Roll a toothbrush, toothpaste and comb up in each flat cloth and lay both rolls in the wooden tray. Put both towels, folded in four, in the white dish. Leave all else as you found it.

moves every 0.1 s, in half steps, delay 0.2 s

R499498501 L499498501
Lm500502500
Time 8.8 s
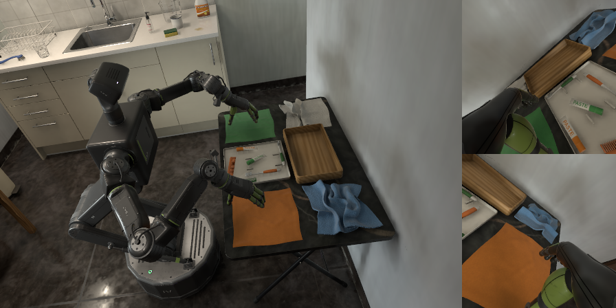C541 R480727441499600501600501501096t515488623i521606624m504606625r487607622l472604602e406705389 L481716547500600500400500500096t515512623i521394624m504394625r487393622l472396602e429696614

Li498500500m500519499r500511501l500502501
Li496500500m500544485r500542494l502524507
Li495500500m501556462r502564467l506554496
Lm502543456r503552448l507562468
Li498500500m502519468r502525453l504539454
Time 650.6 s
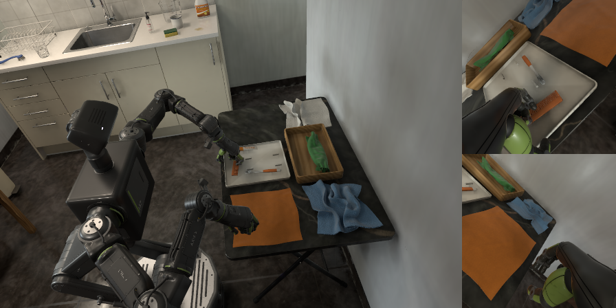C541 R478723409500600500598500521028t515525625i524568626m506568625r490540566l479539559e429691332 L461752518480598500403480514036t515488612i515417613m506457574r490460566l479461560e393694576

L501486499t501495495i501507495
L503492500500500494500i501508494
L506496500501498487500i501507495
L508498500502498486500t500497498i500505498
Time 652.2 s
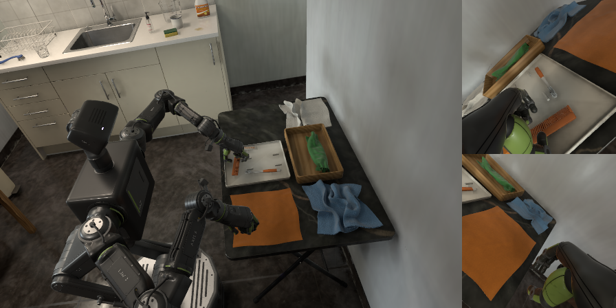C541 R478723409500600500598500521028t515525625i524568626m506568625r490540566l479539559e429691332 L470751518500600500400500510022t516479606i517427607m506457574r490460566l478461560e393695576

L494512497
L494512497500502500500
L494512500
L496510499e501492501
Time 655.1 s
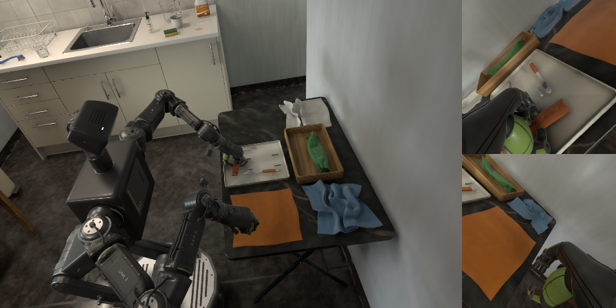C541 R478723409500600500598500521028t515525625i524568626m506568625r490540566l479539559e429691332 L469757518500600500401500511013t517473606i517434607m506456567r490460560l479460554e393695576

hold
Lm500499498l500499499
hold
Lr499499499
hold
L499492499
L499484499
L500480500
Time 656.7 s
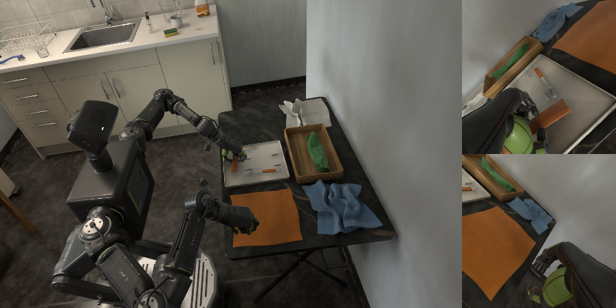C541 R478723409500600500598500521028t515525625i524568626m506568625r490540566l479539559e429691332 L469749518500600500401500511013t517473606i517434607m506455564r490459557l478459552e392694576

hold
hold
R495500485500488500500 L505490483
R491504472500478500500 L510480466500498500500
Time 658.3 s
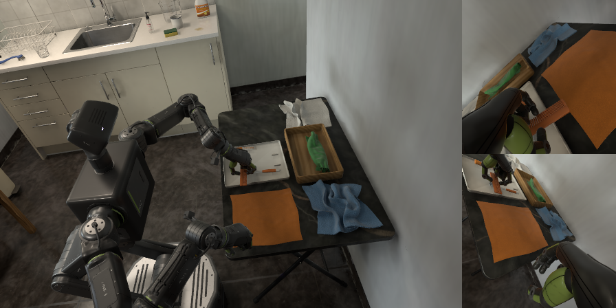C541 R473726394500600500575500566028t515525625i524568626m506568625r490540566l479539559e408694318 L479742484500600500400500504013t517473606i517434607m506455564r490459557l478459552e429697556

R493502487500482500500 L522506422
R494502489500482500500 L519506424500496500500
R496500493500482500500 L514508433500496500500
R497498497500484500500 L511508442499496499500
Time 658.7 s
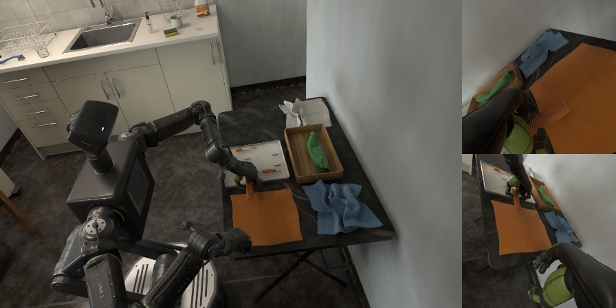C541 R472728390500600500565500576028t515525625i524568626m506568625r490540566l479539559e406694317 L485744467500600500400500501013t517473606i517434607m506455564r490459557l478459552e441698540

R497498500500490500500 L508512450499496499500
L504516455
L502520458501498499500e517504456
L503522462e513506463
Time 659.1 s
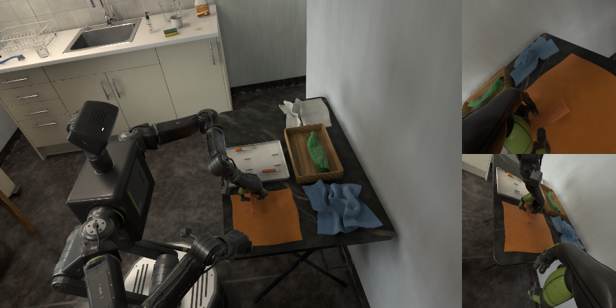C541 R472728389500600500557500582028t515525625i524568626m506568625r490540566l479539559e406694317 L487746454500600500400500498013t517473606i517434607m506455564r490459557l478459552e447701528

L502520472499498499500
L499520483
L498516493
L499514499
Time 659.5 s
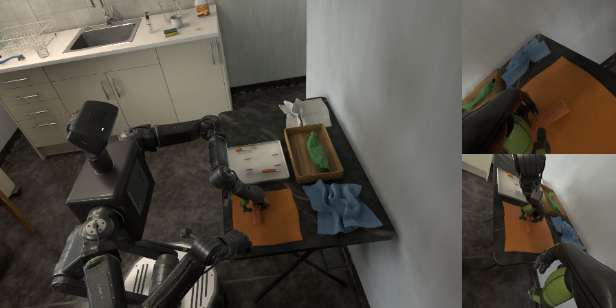C541 R472728389500600500557500582028t515525625i524568626m506568625r490540566l479539559e406694317 L488752446500600500400500496013t517473606i517434607m506455564r490459557l478459552e449703521

L499514501
L500512503
L499510501
L499508501
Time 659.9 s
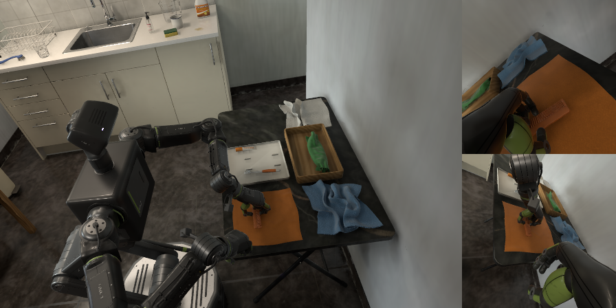C541 R472728389500600500557500582028t515525625i524568626m506568625r490540566l479539559e406694317 L488755446500600500400500496013t517473606i517434607m506455564r490459557l478459552e449705521

hold
hold
hold
hold
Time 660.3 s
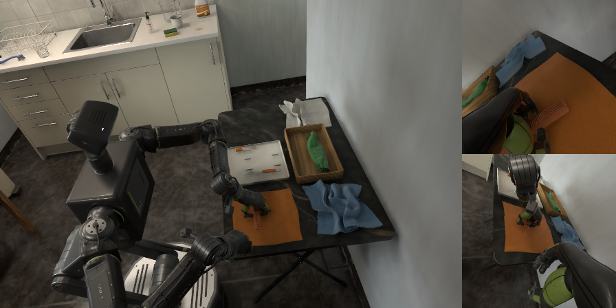C541 R472728389500600500557500582028t515525625i524568626m506568625r490540566l479539559e406694317 L488757446500600500400500496013t517473606i517434607m506455564r490459557l478459552e448706521

L497498503
hold
L499498504
hold
L497498503
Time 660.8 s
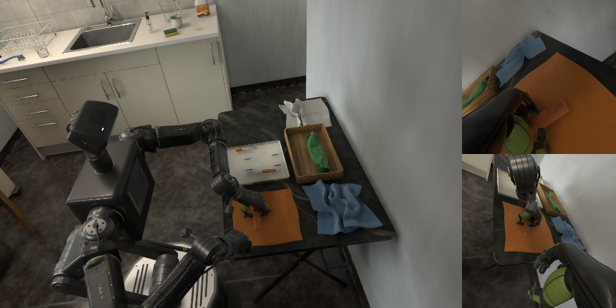C541 R472728389500600500557500582028t515525625i524568626m506568625r490540566l479539559e406694317 L488757446500600500400500496013t517473606i517434607m506455564r490459557l478459552e448706521

hold
hold
L499500501
Lt500498499r500499500
Lt500499500i500501500
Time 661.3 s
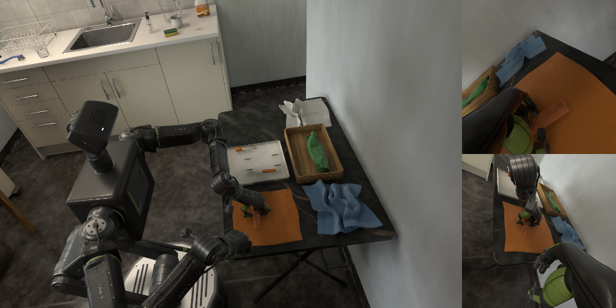C541 R472728389500600500557500582028t515525625i524568626m506568625r490540566l479539559e406694317 L488757446500600500400500496013t517473606i517434607m506455564r490459557l478459552e448706522

Lt500501500i500499500r500501500
Lt500504501i500497500r500501500
Lt499506501i499495500
Lt499505500i499495500m500501505r500500503l500501503
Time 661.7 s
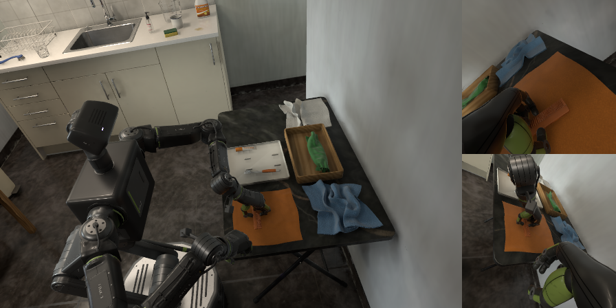C541 R472728389500600500557500582028t515525625i524568626m506568625r490540566l479539559e406694317 L488757446500600500400500496014t517473606i517433608m506455564r490459558l478459552e448706521

Lm500500506r500501504l500501504
Lm500500506l500501503
Lm500500506l500500502
Lr500500502l500500502
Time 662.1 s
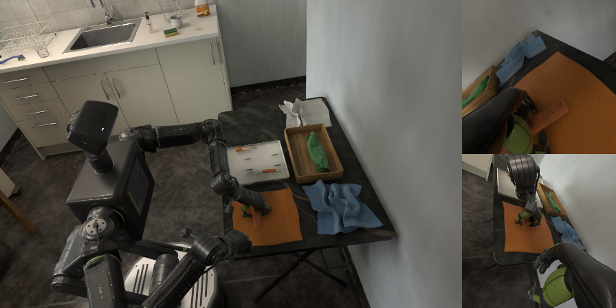C541 R472728389500600500557500582028t515525625i524568626m506568625r490540566l479539559e406694317 L488757446500600500400500496022t516479607i517428608m506456569r490460561l478460555e448706521

hold
Lr500500502
Lr500500502l501500502
Lr500500502
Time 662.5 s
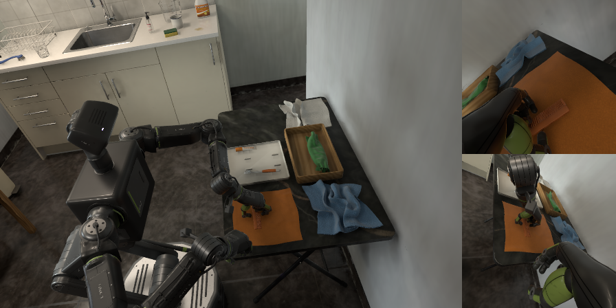C541 R472728389500600500557500582028t515525625i524568626m506568625r490540566l479539559e406694317 L488757446500600500400500496022t516479607i517428608m506456574r490460564l478460558e448706521

Lr500500502
Ll500501501
Lr500500501
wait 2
L499488501
L499480501
L499476501
L499476501
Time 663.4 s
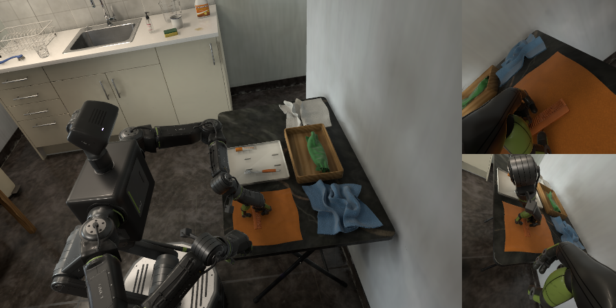C541 R472728389500600500557500582028t515525625i524568626m506568625r490540566l479539559e406694317 L488756446500600500400500496022t516479607i517428608m506456574r490460566l478461560e448705522

L499476501
L499478501500502500500t501496500i501504500
L500480508500514500500t500497499i500502499r500500499l501500499
L502478516500526500500t500496500i500503500r500499500l501500500e491482536
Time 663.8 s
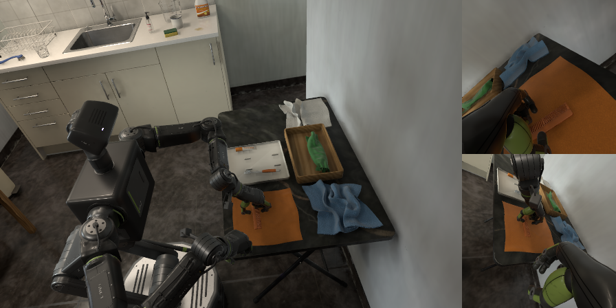C541 R472728389500600500557500582028t515525625i524568626m506568625r490540566l479539559e406694317 L488751446500600500400500496022t516479607i517428608m506456574r490460566l478461560e449703522

L504476528500532500500t500499500i500501500e486478547
L505478538500534500500t500499500r500500501
L507478545500536500500i500502500r500500499l500500499
L509478552499536501500t500501500i500500501r500501500l500499500
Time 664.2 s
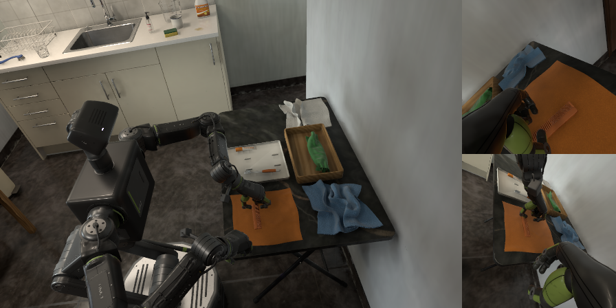C541 R472728389500600500557500582028t515525625i524568626m506568625r490540566l479539559e406694317 L489747450500600500401500516016t517475606i517431607m506456574r490459566l479461560e446699531

L510482556499534501500t501500500i500500501l500499500
L512484558500534500500i500499500r500500501l500500501
L510488556500534500500t500499500
L510492553500534500500
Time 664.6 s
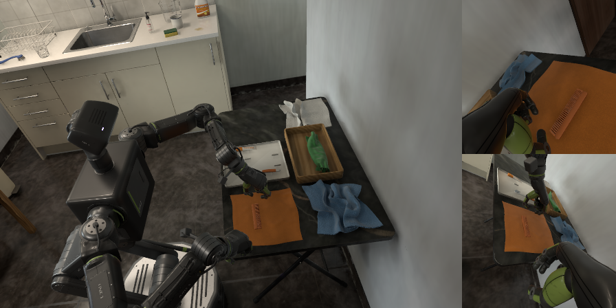C541 R472728389500600500557500582028t515525625i524568626m506568625r490540566l479539559e406694317 L491743461500600500409500541016t517475606i517431608m506456574r490460566l479460560e438697545

L511496552500534500500
L511498552500534500500
L513500553500534500500
L516500556499534501500
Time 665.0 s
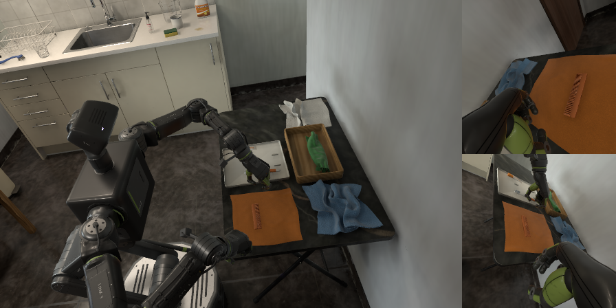C541 R472728389500600500557500582028t515525625i524568626m506568625r490540566l479539559e406694317 L494741473500600500423500563016t517475606i517431608m506456574r490460566l479461560e432697553

L514502558500534500500
L516502556500534500500
L516504556501534501500e499500501
L516504553501536501500
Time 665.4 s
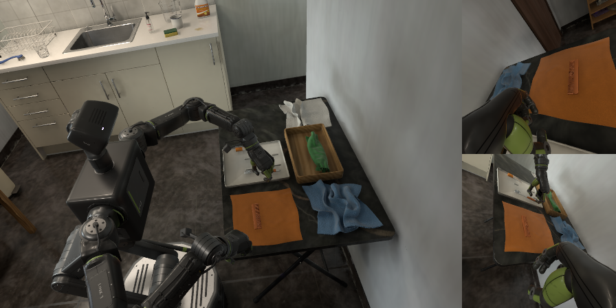C541 R472728389500600500557500582028t515525625i524568626m506568625r490540566l479539559e406694317 L498742485500600500441500581016t517475606i517431608m506456574r490460566l479461560e429698556

L513502548500536500500
L511504541500534500500
L511504535501534499500
L508504529501534499500
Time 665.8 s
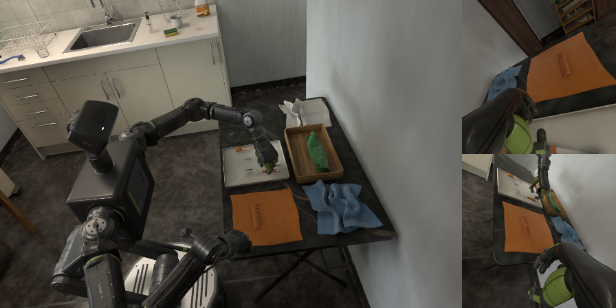C541 R472728389500600500557500582028t515525625i524568626m506568625r490540566l479539559e406694317 L501743496500600500464500593016t517475606i517431608m506456574r490460566l479461560e430699554

L505506521500528500500
L503510517500522500500
L503514514500520500500
L502516513500518500500
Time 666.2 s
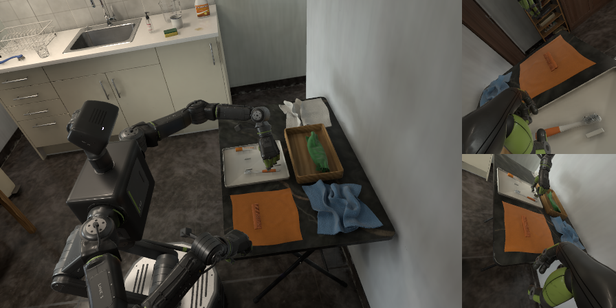C541 R472728389500600500557500582028t515525625i524568626m506568625r490540566l479539559e406694317 L503745502500600500486500599016t517475606i517431608m506456574r490460566l479461560e433701550

L502518510501518501500
L500518506500516500500
L499510501500510500500
hold
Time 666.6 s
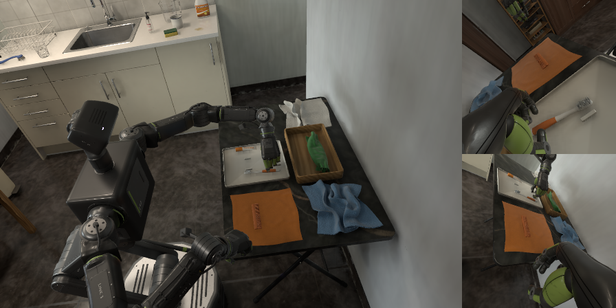C541 R472728389500600500557500582028t515525625i524568626m506568625r490540566l479539559e406694317 L504749504500600500500500600016t517475606i517431608m506456574r490460566l479461560e436702547

L499498501501500499500
hold
hold
hold
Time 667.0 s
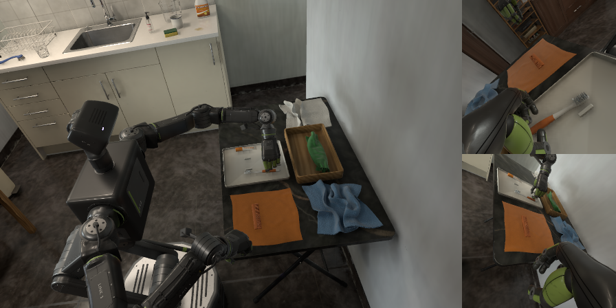C541 R472728389500600500557500582028t515525625i524568626m506568625r490540566l479539559e406694317 L504750504500600500503500600016t517475606i517431608m506456574r490460566l479461560e436702546

L499498499
hold
L498498496
hold
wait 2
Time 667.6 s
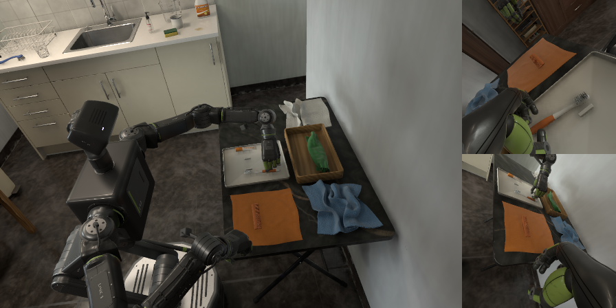C541 R472728389500600500557500582028t515525625i524568626m506568625r490540566l479539559e406694317 L504750504500600500503500600016t517475606i517431608m506456574r490460566l479461560e437702546

L496506502
L494514500
L494516500
L497512500
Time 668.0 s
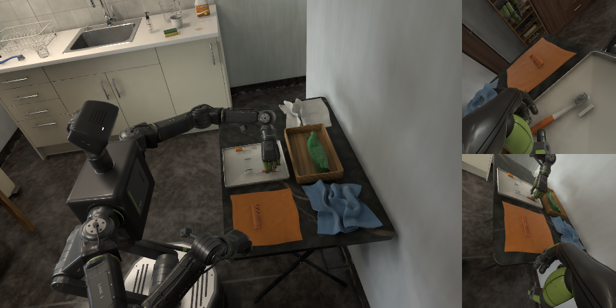C541 R472728389500600500557500582028t515525625i524568626m506568625r490540566l479539559e406694317 L504752504500600500503500600016t517475606i517431608m506456574r490460566l479461560e436703546

L497510500
L497510500
L497510500
L497508500
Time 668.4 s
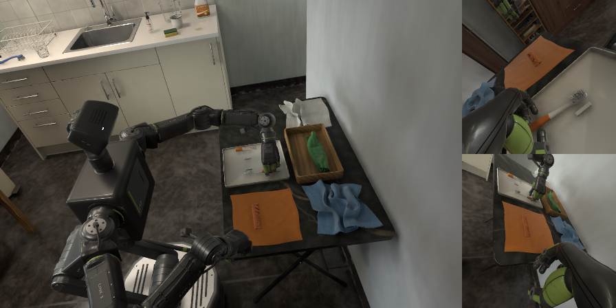C541 R472728389500600500557500582028t515525625i524568626m506568625r490540566l479539559e406694317 L503755504500600500503500600016t517475606i517431608m506456574r490460566l479461560e436705546

L499506499
L500504500
L499502501
Li500500501
